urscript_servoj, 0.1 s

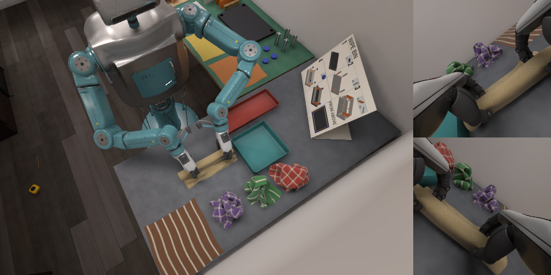R joints 55 17 -54 95 18 -81 58, 577 -57 799, 0 12 -99, 100 -3 0, 29, tips 16 25 124, 21 70 126, 4 70 125. L joints 88 31 -99 97 39 -59 84, 583 94 797, 0 -12 -99, -100 2 0, 28, tips 15 -27 124, 22 -70 125, 4 -70 125. Torso joints 235. Base. Camera 912 -132 1781, -40 19 -90, 51 86 -5
servoj([0.9517, 0.3002, -0.9437, 1.6594, 0.3132, -1.4188, 1.0132]) # right
rq_move(177) # right
set_thumb([0.016, 0.025, 0.124]) # right
set_index([0.021, 0.070, 0.126]) # right
set_middle([0.004, 0.070, 0.125]) # right
servoj([1.5306, 0.5469, -1.7316, 1.6881, 0.6885, -1.0301, 1.4656]) # left
rq_move(180) # left
set_thumb([0.015, -0.027, 0.124]) # left
set_index([0.022, -0.070, 0.125]) # left
set_middle([0.004, -0.070, 0.125]) # left
set_torso([0.235])
set_base([0.000, 0.000, 0.0000])

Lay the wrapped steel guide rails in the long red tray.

servoj([0.9646, 0.3085, -0.9304, 1.6889, 0.3305, -1.4508, 1.0069]) # right
rq_move(217) # right
set_thumb([0.018, 0.055, 0.114]) # right
set_index([0.021, 0.049, 0.119]) # right
set_middle([0.005, 0.060, 0.122]) # right
servoj([1.5504, 0.5498, -1.7191, 1.7106, 0.7088, -1.0553, 1.4606]) # left
rq_move(219) # left
set_thumb([0.018, -0.054, 0.114]) # left
set_index([0.021, -0.050, 0.119]) # left
set_middle([0.004, -0.062, 0.122]) # left
set_base([0.000, 0.000, -0.0001])
